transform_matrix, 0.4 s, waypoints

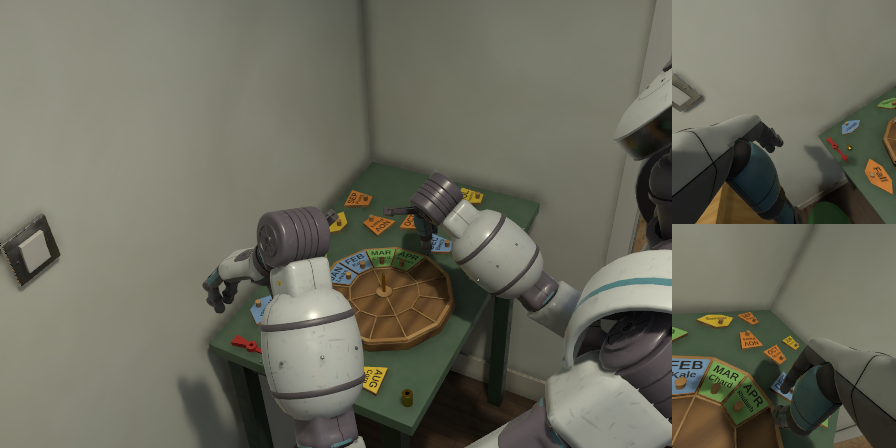R 605 -351 87, 3 -4 -100, 38 -92 5, 10, tips 21 36 153, 23 80 155, 9 54 93. L 673 189 315, 0 0 -100, -100 0 0, 119, tips 21 14 152, 30 -130 154, 6 -130 154. Base. Camera 45 871 1205, 43 -66 -62, -86 -50 -8
right matrix: 0.923 0.384 0.025 0.605 0.385 -0.922 -0.041 -0.351 0.007 0.047 -0.999 0.087; gripper: 0.010; thumb: 0.021 0.036 0.153; index: 0.023 0.080 0.155; middle: 0.009 0.054 0.093
left matrix: 0.000 -1.000 0.000 0.673 -1.000 0.000 -0.001 0.189 0.001 0.000 -1.000 0.315; gripper: 0.119; thumb: 0.021 0.014 0.152; index: 0.030 -0.130 0.154; middle: 0.006 -0.130 0.154
base: 0.000 0.000 0.000

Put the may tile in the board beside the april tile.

right matrix: 0.676 0.736 0.032 0.573 0.737 -0.676 -0.018 -0.386 0.008 0.036 -0.999 0.086; thumb: 0.021 0.037 0.153
left matrix: 0.000 -1.000 0.000 0.674 -1.000 0.000 0.000 0.188 0.000 0.000 -1.000 0.315
